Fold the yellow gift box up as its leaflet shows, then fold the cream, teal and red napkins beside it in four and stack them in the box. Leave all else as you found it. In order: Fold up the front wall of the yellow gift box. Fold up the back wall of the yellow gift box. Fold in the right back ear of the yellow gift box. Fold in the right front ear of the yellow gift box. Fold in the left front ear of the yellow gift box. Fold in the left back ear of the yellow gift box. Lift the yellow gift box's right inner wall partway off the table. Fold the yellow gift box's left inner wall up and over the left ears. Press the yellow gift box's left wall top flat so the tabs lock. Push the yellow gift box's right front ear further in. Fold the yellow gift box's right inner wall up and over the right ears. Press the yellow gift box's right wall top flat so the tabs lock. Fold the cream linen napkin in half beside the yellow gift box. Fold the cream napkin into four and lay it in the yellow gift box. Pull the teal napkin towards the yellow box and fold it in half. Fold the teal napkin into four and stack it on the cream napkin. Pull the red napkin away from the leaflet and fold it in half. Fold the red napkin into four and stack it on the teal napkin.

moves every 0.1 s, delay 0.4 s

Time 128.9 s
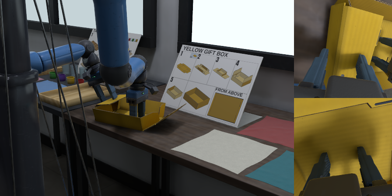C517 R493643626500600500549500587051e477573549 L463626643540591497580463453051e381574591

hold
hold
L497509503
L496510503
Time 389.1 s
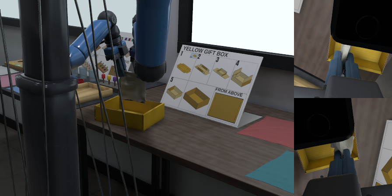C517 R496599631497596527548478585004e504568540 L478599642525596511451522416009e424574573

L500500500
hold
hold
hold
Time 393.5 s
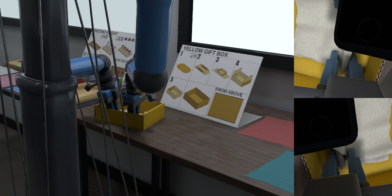C517 R489640617495597523549483586021e504572525 L471640628523597507451518414020e414571558

R497491495494500503500 L497491495495500503500
R497489494495500503500 L497489494495500503500
R497487495496500502500 L497487494496500502500
R499483496 L498484496
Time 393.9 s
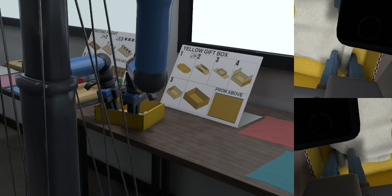C517 R488639616493598520548486586021e504572526 L470639626521598503451513414020e414571558

R499478499499500500504 L499479499499500501504
R501473503500500500500 L501472503500501500500
R504467508502500500510 L504467508501501499510
R508465514502500499500 L508466513502500499500
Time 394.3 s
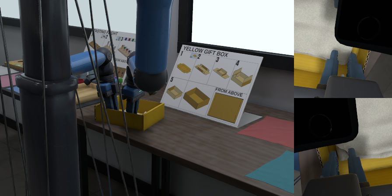C517 R487633614489599513549494587021e504572527 L469634624517598497451506413020e415571559

R509468517501500499500 L510469516502500499500
R506482511501500499500 L506481511
L502494505
R500499500
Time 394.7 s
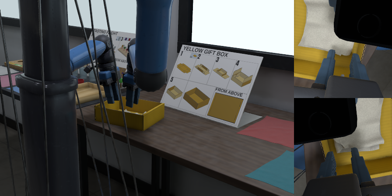C517 R488620616490598514549492587031e504572528 L470621626518598498450508414030e416571560

R500499499
hold
hold
R517500488499502500500 L506500497500501501503
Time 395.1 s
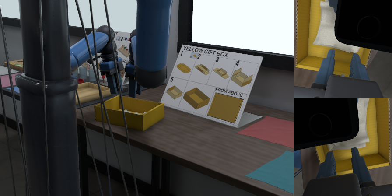C517 R490614620491598515549491587031e504571532 L472614631518598499450509414030e419573565

R534500474498503499504 L513500494501502501506
R540500468498504499500 L515500492501502501500
R540499468498504499511 L515499492501502502503
R539499469497503499500 L515499492501503502500
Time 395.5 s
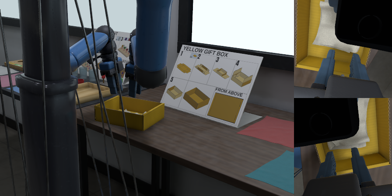C517 R491614619491598516549491587031e504570532 L472614630518598500450509414030e419573565

R538500469497503499514 L514500493500503501503
R538501470498504499500 L514500494500502501500
R539501469498504498506 L514500494501502501500
R539501469497503498500 L514500493501503502500
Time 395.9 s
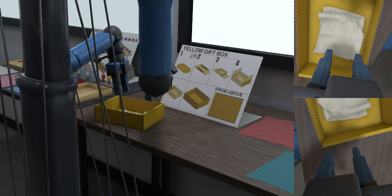C517 R509613605493599513554493584041e508573521 L479614627516599501447509416038e418573567

R539502469497503499507 L514500492500502502505
R539502469497503499500 L515500493500502501500
R539502468497504498507 L515500493501503501503
R539503469498504498500 L514500493501503502500
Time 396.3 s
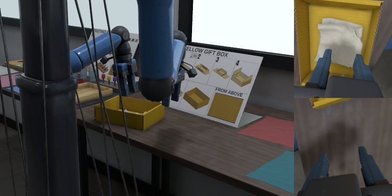C517 R526614591495599510558495581055e508574511 L485614624514599501443509418041e419574571

R539504469498503498507 L514499493
R539504469497503498500 L514500493500502501500
R539504469497504499507 L515500493501503501505
R539505469497504499500 L515500493501503502500
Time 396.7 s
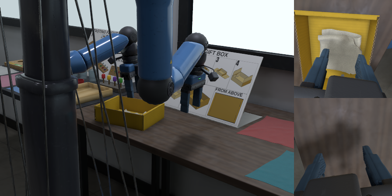C517 R543615577497600507563497578069e507574506 L492614621511599502440508420049e421574574

R539506469498503498506 L514500493500503502503
R539507470498503498500 L514499493500502501500
R538508470498503498500 L514500493501502501500
R538509469 L515500493501503501500
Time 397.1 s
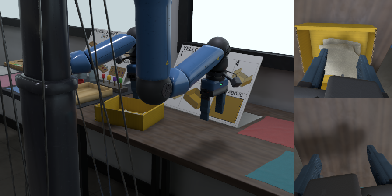C517 R558616565498600504566499575083e506574505 L498614618509600502437508422054e425574577

R539511470 L515500493501503502505
R538514471499500500500 L515500493501502502500
R537516471 L513500494500502501500
R535520472 L508499496
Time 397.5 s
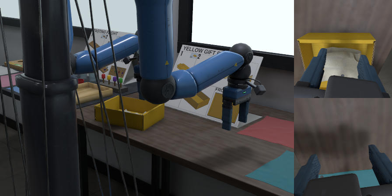C517 R576620549500600501570499572089e509574507 L505614614507600503434507425057e429574580

R533525474
R527532479
R520536485
R511529493
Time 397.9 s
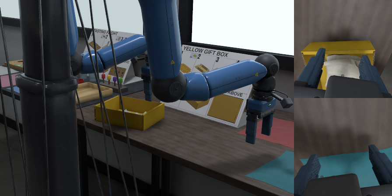C517 R593626536499600501570500572089e516574509 L511614611504600504431506428062e435574582

R504518498
R501508501
hold
R499503500
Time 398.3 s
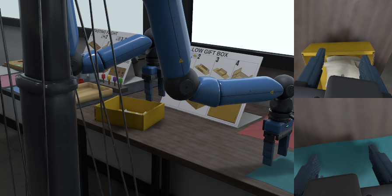C517 R603641527499600500570500572089e525573510 L511614611505600504431506428062e435574582

hold
R499503501
R496503504
R492503507
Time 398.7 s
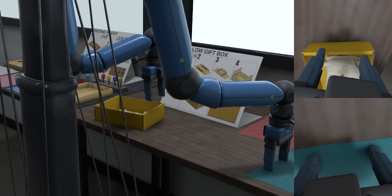C517 R603643527500600500570500572089e526572510 L511614611505600503431506428062e435574582

R487503510
R484503514
R480503518
R476503520
R473503522
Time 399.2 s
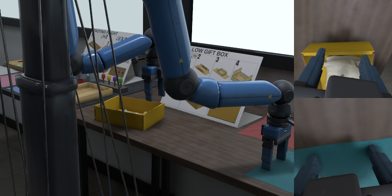C517 R601643529500600500570500572089e525573510 L511614611505600504431506428062e435574582

R471503524
R469503526
R468503528
R468503529
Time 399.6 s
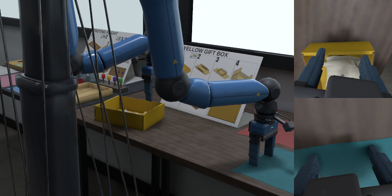C517 R593643537500600500570500572089e519574510 L511614611505600504431506428062e435574582

R469503528
R469503528
R468503529
R468503529
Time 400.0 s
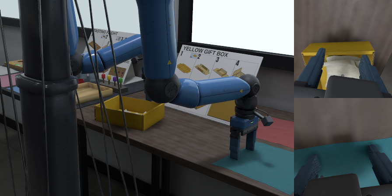C517 R580643548500600500570500572089e512574509 L511614611505600504431506428062e435574582

R469503528
R469503527
R470503527
R472503526
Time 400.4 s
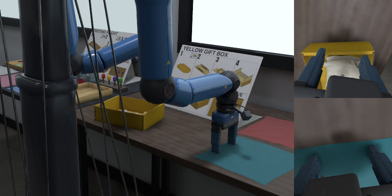C517 R568643559500600500570500572089e509574507 L511614611505600504431506428062e435574582

R473503524
R476503521
R480503518
R484503514
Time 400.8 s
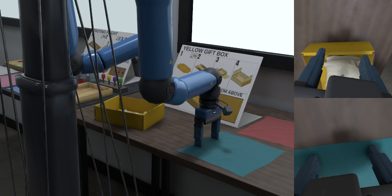C517 R554643573500600500570500572089e508574508 L511614611505600504431506428062e435574582

R487503511
hold
R497503502500500500500
hold
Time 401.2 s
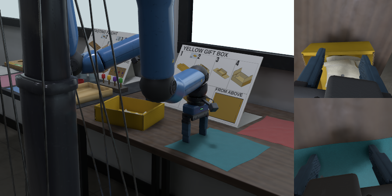C517 R546643580500600500570500572089e509574510 L511614611505600504431506428062e435574582

hold
R503490496500500500496 L509501493
R508478491 L518503485500501501500
R513476487 L521503482
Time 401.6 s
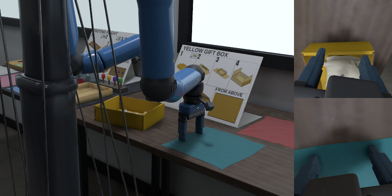C517 R543643583500600500570500572089e510574511 L511614611505600504431506428062e435574582

R517481483 L520503481
R520486480500501500496 L520504482499500500500
R521489479 L520506482
R522491478500500500496 L520507483499501500500
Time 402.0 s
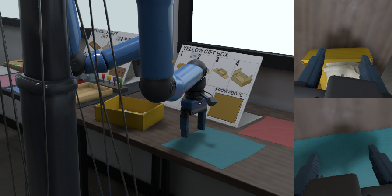C517 R545637581500600500570500572085e509574510 L516615607504600504431505428062e438574582

R523494477 L519507483499501501500
R522496477499500500497 L519509483
R523498477 L519511483
R523500477500500499497 L517513484499500500500
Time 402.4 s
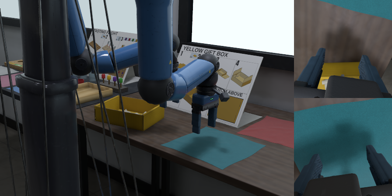C517 R554631572500600501570500571077e508574507 L525618599503600503430504428062e445573583

R523502477 L516514486499501500500
R522504478499501500497 L515517487499501500500
R522506478 L513520488
R521510479 L512522490
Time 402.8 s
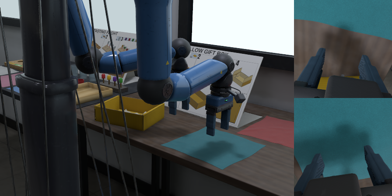C517 R564630561500600500570500571071e507574506 L533622591502600502430503429062e452571582

R520515480500500499496 L509523493499501500500
R516521484 L506524495
R511524489 L503525497
R505520495 L501520499500500500500
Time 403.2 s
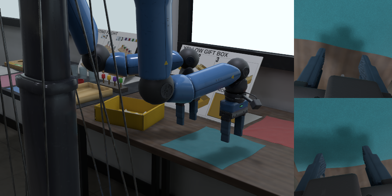C517 R574632551499600500571500571068e508574506 L540630585501600501429502429062e458569581

R501514499 L500513500
R500507500 L500506500
R499503500500500500497 L499503500
hold
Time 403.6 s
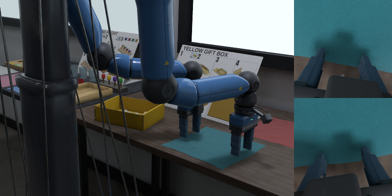C517 R580641545500600500571500571064e510574507 L542641583501600500429501430062e462568581

R499503500500500500496 L499503500500500500496
hold
R499503500501500500506
R499503500501500500506
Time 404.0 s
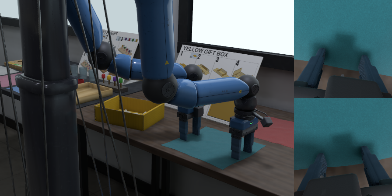C517 R581643545500600500571500571064e511574508 L542643583501600500429501430062e464567581

R500503500500501500506
L500503500500500500497
hold
hold
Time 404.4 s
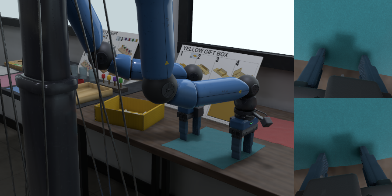C517 R580643545501600500571500571059e510574508 L542643583501600500429501430062e464567581

R500503501501500500496 L500503501500500500496
hold
R500503500500500500497 L500503501500500500497
hold
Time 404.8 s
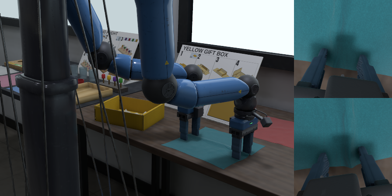C517 R580643545501600500571500570055e510574508 L542643583501600500429500430055e464567581

R500503501500500500496 L500503500500500500496
hold
R499503500501500501497 L499503500500500500497
hold
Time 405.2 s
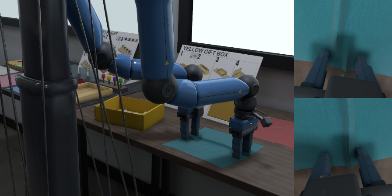C517 R580643545501600500571500571049e510574508 L542643583501600500429500430048e464567581

R500503500500500500500
R500503500500500500496 L500503501500500500496
hold
hold
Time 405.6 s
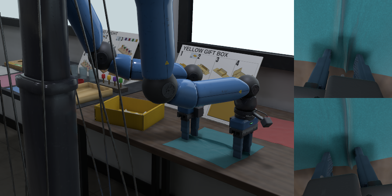C517 R580643545500600500571500571042e511574508 L542643583501600500429500430042e464567581

R499503500500500500496 L500503501500500500496
hold
R500503501500500500497 L499503500500500500496
hold
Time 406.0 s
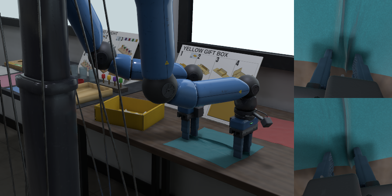C517 R580643545500600500571500571038e511574508 L542643583500600500429500430038e464567581

R500503500500500500496 L499503500500500500496
hold
R499503500501500501497 L500503501500500500497
hold
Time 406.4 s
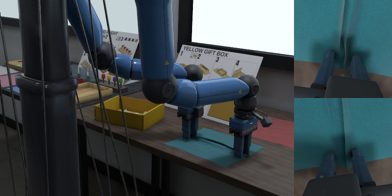C517 R580643545501600500571500571032e510574508 L542643583501600500429500430030e464567581

hold
R500503500500500500496 L499503501500500500496
hold
R499503500500501500497 L499503500
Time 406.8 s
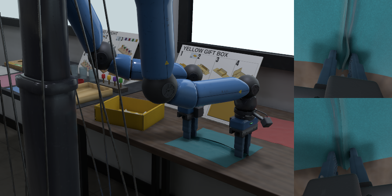C517 R580643545500600500571500571025e510574508 L542643583501600500429501430024e464567581

hold
hold
R500503501500500501496 L499503500500500500496
hold
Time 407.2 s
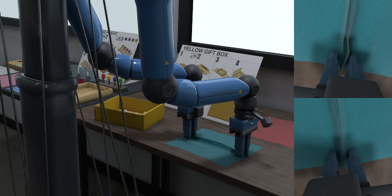C517 R580643545500600500571500571019e510574508 L542643583501600500429501430020e464567581

L499503501500500500497
R499503500
hold
R499503500500500500500
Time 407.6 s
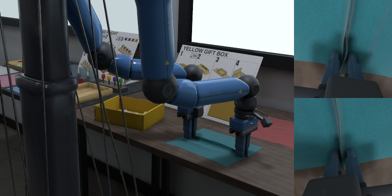C517 R580643545500600500571500570015e511574508 L542643583501600500429501430016e463567581

hold
hold
hold
hold
hold
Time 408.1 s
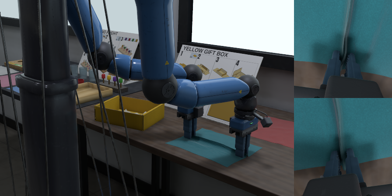C517 R581643545500600500571500570014e510574508 L542643583501600500429501430014e463567581

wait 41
R499503500500500501516 L500503501500500501516
hold
L499503501500500500500
R499503500500500500500
hold
R499503500 L499503500
R499503500500500501518 L499503500500500500519
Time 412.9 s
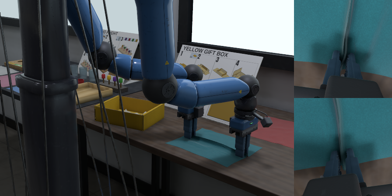C517 R580643545500600500571500571014e511574508 L542643583500600500429500430013e464567581

hold
hold
hold
R499503499500500500516 L499503500500500500516
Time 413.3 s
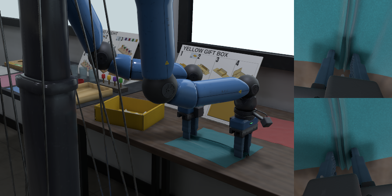C517 R581643545501600500571500571030e510574508 L542643583501600500429500430029e464567581

hold
hold
hold
R499501500 L499501500
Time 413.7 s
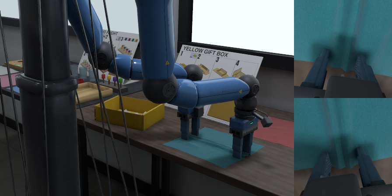C517 R581643545500600500571500571048e511574508 L542643583501600500429501430048e464567581

R499498500 L499497500
R499495500500500500496 L499495500500500500496
hold
R499498500 L499498500
hold
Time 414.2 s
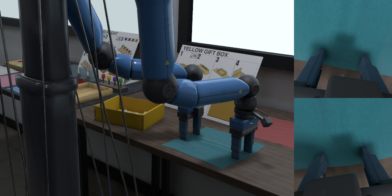C517 R581643545500600500571500571064e511574508 L542643583501600500429500430064e464567581

L500500500500500500496
R500500500501500500496
L500500500500500500496
R500500500500500500496
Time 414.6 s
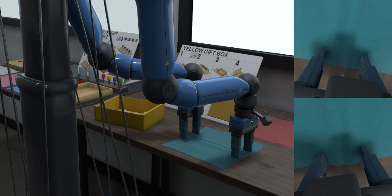C517 R580642545500600500571500571063e510574507 L542642583501600500429500430060e463568581

L500500500500500500496
R500500500500500500496
L500500500500500500496
R500500500500500500496
